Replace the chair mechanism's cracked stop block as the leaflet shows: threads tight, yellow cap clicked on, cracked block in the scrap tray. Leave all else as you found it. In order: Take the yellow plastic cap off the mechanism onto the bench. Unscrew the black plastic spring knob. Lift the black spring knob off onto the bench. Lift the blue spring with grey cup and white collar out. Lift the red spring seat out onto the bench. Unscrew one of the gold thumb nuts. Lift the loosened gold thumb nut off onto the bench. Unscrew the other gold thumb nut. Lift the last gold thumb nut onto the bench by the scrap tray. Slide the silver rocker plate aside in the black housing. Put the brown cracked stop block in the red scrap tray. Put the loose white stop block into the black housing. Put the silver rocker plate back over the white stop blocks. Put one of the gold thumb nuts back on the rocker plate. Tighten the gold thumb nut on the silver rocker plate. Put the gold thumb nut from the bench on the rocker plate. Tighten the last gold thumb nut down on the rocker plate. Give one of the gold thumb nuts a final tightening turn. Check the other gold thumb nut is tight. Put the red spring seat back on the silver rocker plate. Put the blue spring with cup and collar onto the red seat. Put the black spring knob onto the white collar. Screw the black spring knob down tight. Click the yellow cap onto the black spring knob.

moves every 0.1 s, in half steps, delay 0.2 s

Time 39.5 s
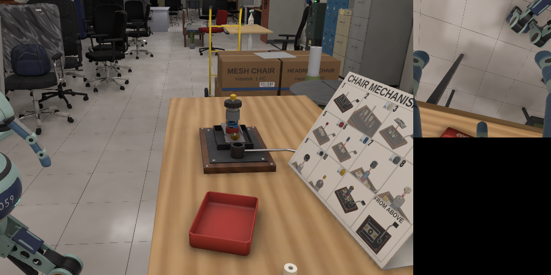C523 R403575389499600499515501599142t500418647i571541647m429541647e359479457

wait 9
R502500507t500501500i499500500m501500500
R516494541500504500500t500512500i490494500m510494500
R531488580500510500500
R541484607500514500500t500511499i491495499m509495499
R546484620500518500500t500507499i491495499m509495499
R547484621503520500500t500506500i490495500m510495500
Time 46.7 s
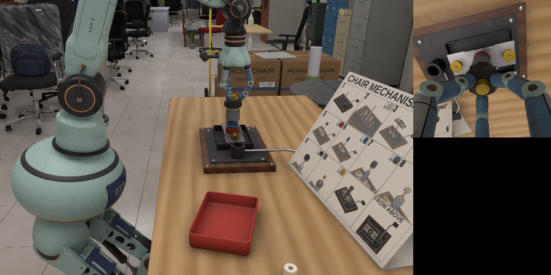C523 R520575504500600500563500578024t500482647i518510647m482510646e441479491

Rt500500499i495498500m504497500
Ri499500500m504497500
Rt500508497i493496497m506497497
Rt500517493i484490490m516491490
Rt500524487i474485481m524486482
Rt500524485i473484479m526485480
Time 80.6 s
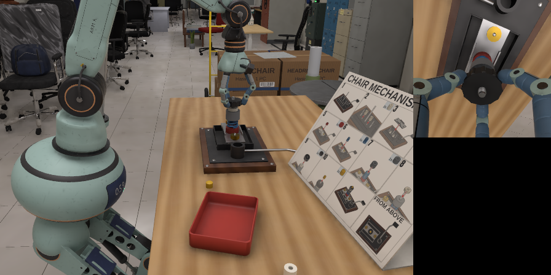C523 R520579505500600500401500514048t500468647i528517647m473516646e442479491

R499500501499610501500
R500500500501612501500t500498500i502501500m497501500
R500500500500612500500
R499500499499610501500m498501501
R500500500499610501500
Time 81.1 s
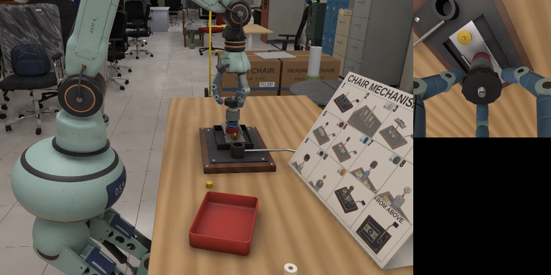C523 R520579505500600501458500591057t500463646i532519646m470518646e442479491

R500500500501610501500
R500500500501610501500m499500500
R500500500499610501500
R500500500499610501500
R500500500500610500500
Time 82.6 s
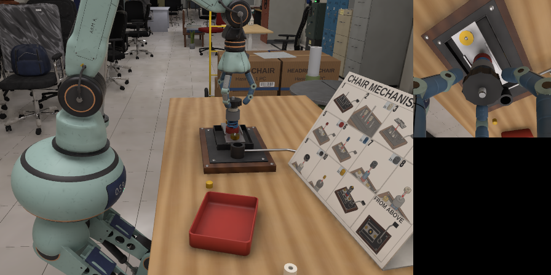C523 R520579504500600500545500411059t500463646i532519647m467519646e442479491

R500500500500610500500
R500500500499610501500
R500500500499610501500
R500500500500610500500
R499500501500604500500
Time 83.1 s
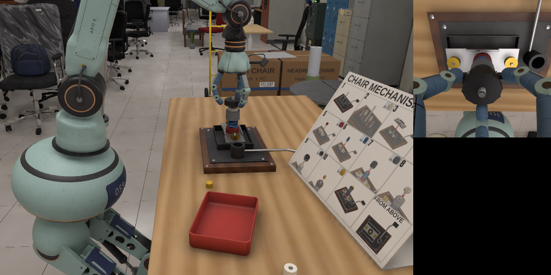C523 R520579504500600500447500415059t500463646i532519647m467519646e442479491

R500500500500566500500
R500500500500524500500
hold
hold
hold
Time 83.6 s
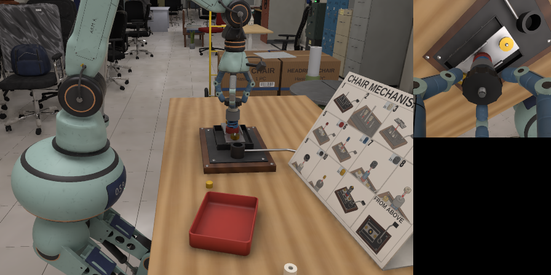C523 R520579505500600500408500461059t500463646i532519647m467519646e442479491

hold
R500502500
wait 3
Rt500505500i496498500m504498500
R500500500500498500500
R500500500500496500500t500505500i496498500m504498500
R500500500500496500500t500505500i496497500m504498500
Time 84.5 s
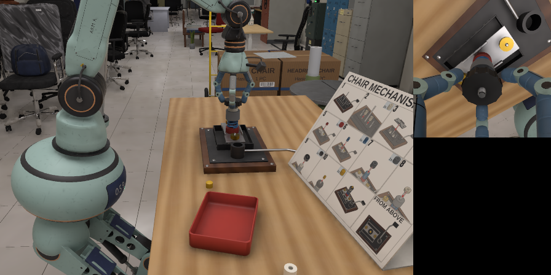C523 R520579505500600500408500460055t500465646i531518647m469518646e442479491

R500500500500492500500t500499500i496497500m504498500
R500500500500482500500t500499500i499499500m504498500
R500500500500444500500t500504499i496498499m503498499
R501500501500406500500t500512497i488493496m511494496
R501500501500384500500t500518494i480488491m519490491
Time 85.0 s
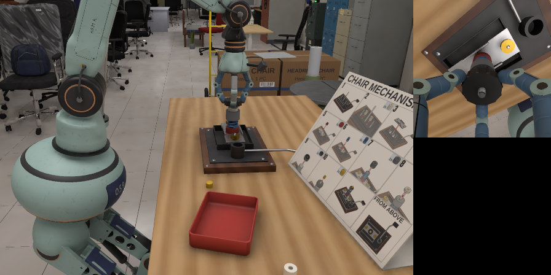C523 R520579504500600500414500449048t500467647i528516647m473515647e442479491

R500500500501382499500t500518493i478485489m522488490
R500500500501382499500m522488490
R500500500501382499500
R500500500500380500500
R500498500501380499500m522489490
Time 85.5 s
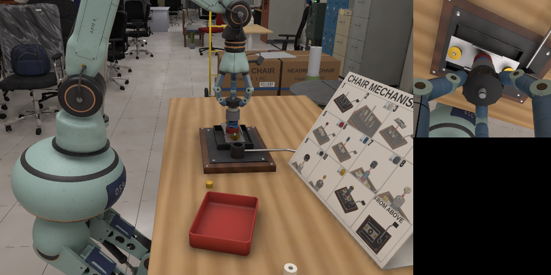C523 R520579505500600500492500400044t500470646i526517646m474514646e442479491

R500500500501382499500
R500500500501380499500
R501498501500382500500
R501498501501382499500
R500500503501380499500
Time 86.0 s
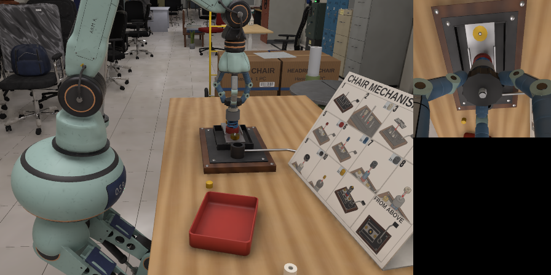C523 R520579504500600500591500458044t500470646i526517646m474515646e442479491

R500500503501382499500
R500498503501382499500
R499498501501382499500
R499500501500380500500
R499500501500380500500
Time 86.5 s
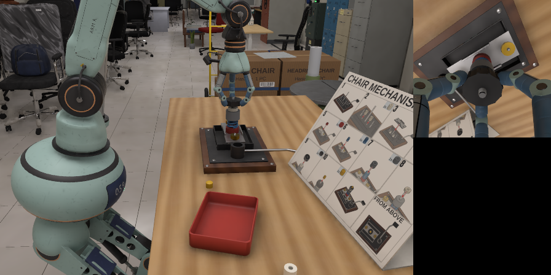C523 R520579504500600500579500562044t500470646i526516646m474514646e442479491

R499498501501382499500
R499498501501380499500m523490491
R499500501501382499500
R499500501500384500500
R499498501500384500500
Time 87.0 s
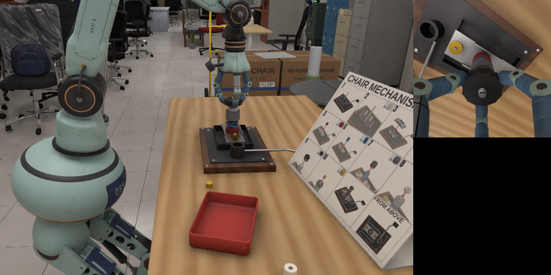C523 R520579504500600500479500598044t500470646i526516646m474514646e442479491

R499496501500380500500
R497494500501382499500
R499494499501388499500
R500494500500430500500
hold
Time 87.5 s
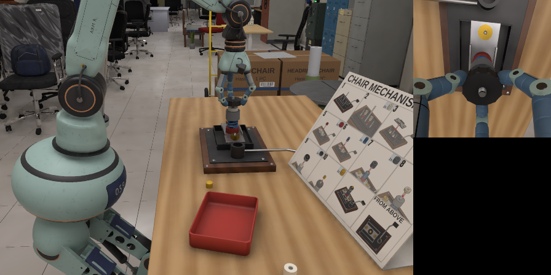C523 R520578505500600500403500526044t500470646i526516646m474515646e442479491

R500494500500496500500
Ri477487490m522490490
hold
Rt500513496i483490493m517492493
R499498499500502500500t500504499i494496498m506497498
R499500499500512500500t500499500i501500500m499500500
R499500499500552500500t500497500i503501500m497501500
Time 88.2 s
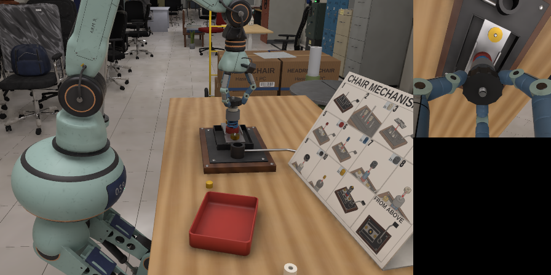C523 R520578505500600500400500506045t500470646i527516647m475515646e442479491

R500500500499596501500t500495500i504503500m496502500
R500502500499614501500t500494500i505503500m494503500
R500502500499618501500t500495500i503502500m494503500
R500500500500620500500t500498500m497502500
R500500500500618500500
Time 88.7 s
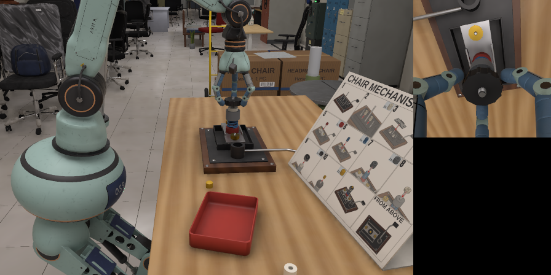C523 R520579505500600500428500569057t500463647i532519647m469518647e442479491

R499500501501620501500m501500500
R500500500500620503500
R500500500499618501500
R500502500499620501500
R500500500500618500500
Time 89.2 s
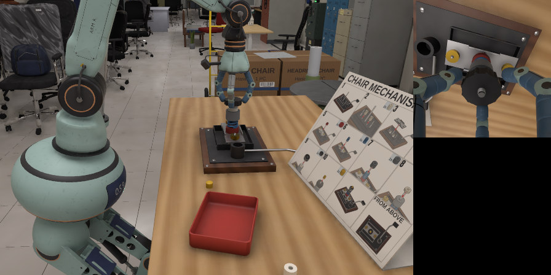C523 R520578505500600500531500595060t500462647i532519647m467519647e442479491

R500500500500618500500
R500500500500620500500
R500500500501610501500
R500500500501570501500
hold
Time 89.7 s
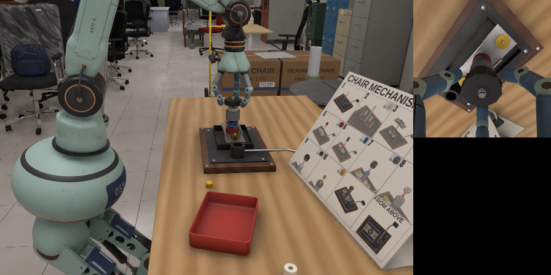C523 R520578505501600500599500515060t500462647i532519647m468519647e442479491

hold
hold
Rt500505500i495497500m504497500
R500500500500496500500
Rt500505500m504497500
R500500500500496500500t500505500i495497500m505497500
